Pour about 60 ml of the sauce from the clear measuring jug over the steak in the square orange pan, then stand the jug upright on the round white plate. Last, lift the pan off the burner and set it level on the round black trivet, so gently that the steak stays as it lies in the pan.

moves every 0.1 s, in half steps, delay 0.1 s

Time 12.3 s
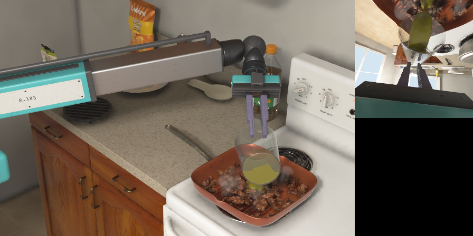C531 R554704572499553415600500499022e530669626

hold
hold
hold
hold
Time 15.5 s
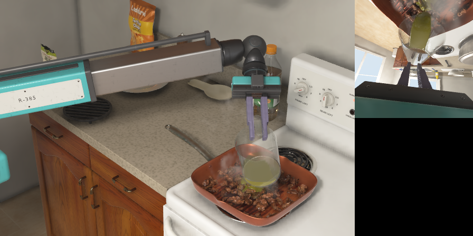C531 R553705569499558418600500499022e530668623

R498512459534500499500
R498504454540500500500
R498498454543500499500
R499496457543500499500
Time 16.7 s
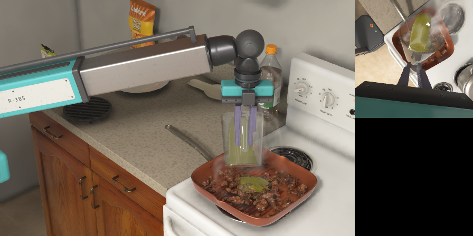C531 R543712577500600498600500503022e520647579

R453508624544490502500
R453508624543488504500
R453508624542488505500
R453508624541488507500
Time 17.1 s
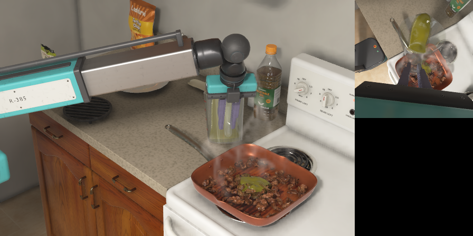C531 R534714604497596529599500511022e512651583

R453508624537486507500
R453506622533486505500
R452508619524486505500
R453510615516484504500
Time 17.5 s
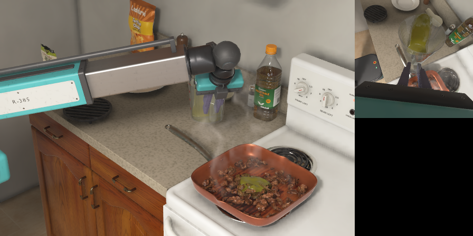C531 R524715630489585551598500520022e507659591

R453510615510484503500
R454510614505484503500
R453512611502484501500
R454512609502486501500
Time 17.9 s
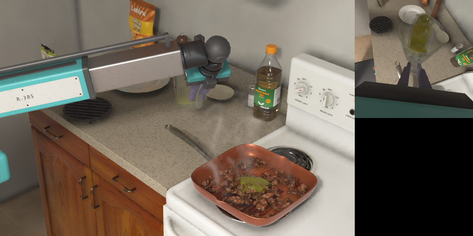C531 R514718654481582554595501532022e503664610

R454512609502486501500
R454510609502484501500
R454510609503484499500
R453510611503486499500
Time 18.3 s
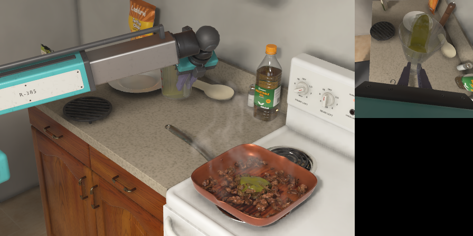C531 R504721678475583551590501543022e498666632

R453512611502486501500
R454512609502486501500
R454512609504486502500
R454512609504488502500
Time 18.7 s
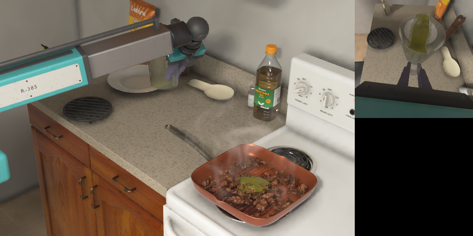C531 R494724702471583548585500552022e493669654

R454512609502488501500
R454510609502490501500
R456510610502490501500
R457514608502490501500
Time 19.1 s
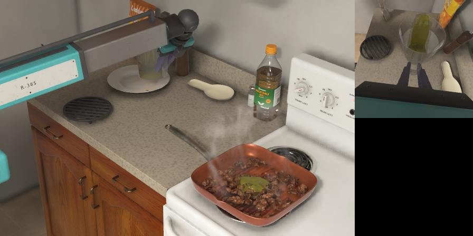C531 R484727725466583545581501559022e488671677

R459528605502492501500
R460542598
R467552580502498501500
R475556559
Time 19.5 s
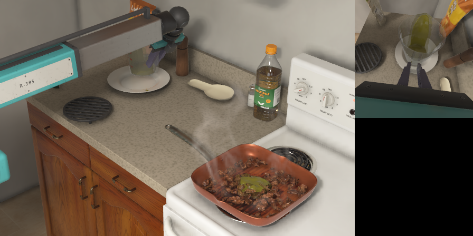C531 R475734748464583543578501563022e482677699

R486544538
R492526521
R496512509
hold
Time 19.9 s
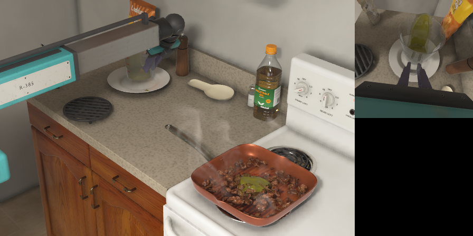C531 R472743755464583543577501563022e479685707

R501496498504500502500
R501496498
hold
hold
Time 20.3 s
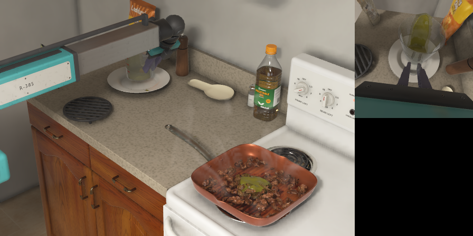C531 R472743755463582544577500563022e479686707

hold
hold
R499502497
R499506497
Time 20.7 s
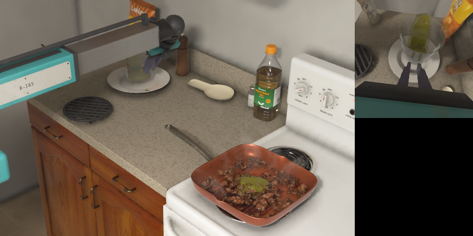C531 R472743755463582544577500563022e479686707

R499510497
R497510496
R497510496
R496508498
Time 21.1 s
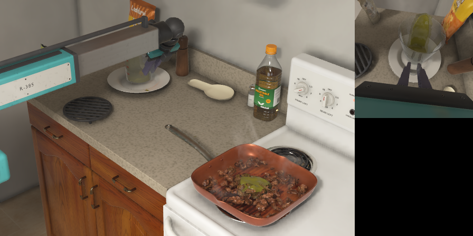C531 R472746754463582544577500563022e479688706

R498510499
R498510499
R500510500
R500508500
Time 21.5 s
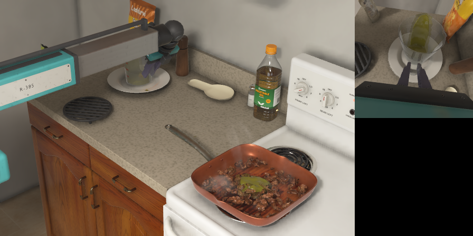C531 R471748754463582544577500563022e479690706

R500508500
R500510500
R501510498
R500498500500500500500
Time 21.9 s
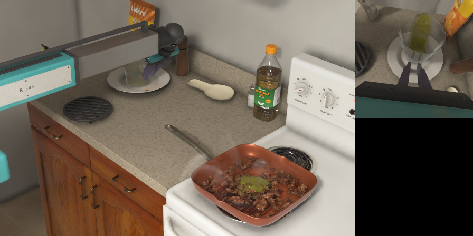C531 R471750754463581545577500563022e479692706

R500498500
hold
hold
hold
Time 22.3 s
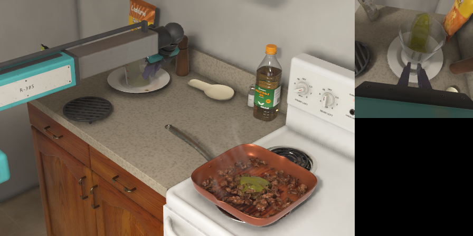C531 R471750754464582545577500563022e479692706

hold
hold
hold
R500500500500500500536
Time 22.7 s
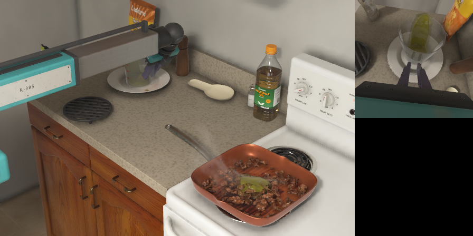C531 R471750754464582545577500563022e479692706

hold
hold
hold
hold
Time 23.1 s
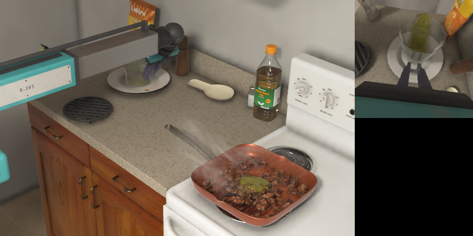C531 R471750754464582545577500563033e479692706

hold
hold
hold
hold
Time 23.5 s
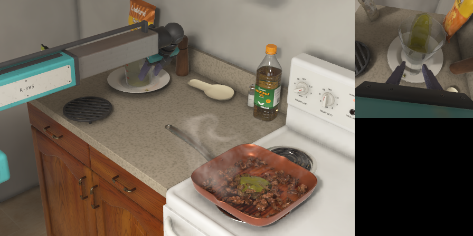C531 R471750754464582545577500563058e479692706

hold
R505490494
R511478487501502498500
R521460475503504495500
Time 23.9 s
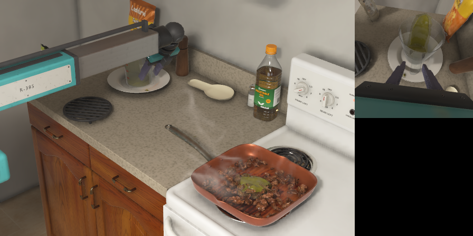C531 R472748753464582545577500563058e479692706

R532446462504504491500
R549440442506494479500
R562442426506482465500
R566456417503468454500
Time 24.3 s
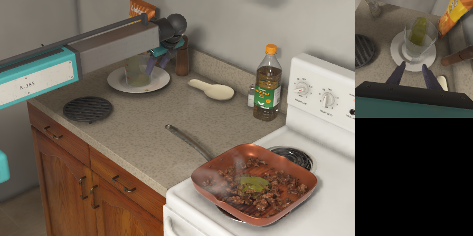C531 R481737743473584547575488565058e480682696

R567472415499458448500
R565488419493452447500
R560498420487450449500
R554502424484448452500
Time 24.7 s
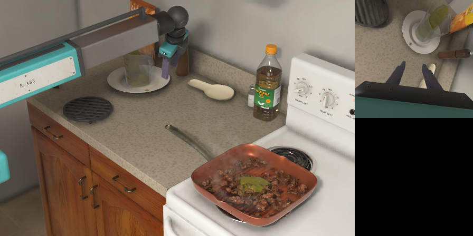C531 R495732725492591540543467584058e480671684

R550504427482446455500
R545506428478444460500
R539508430474444462500
R535506430471442463500
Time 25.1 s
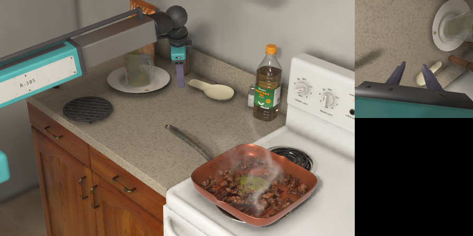C531 R505733710508596527495473596058e479669677

R533506429470442467500
R529504429466442470500
R524504429464442473500
R522504428462444477500
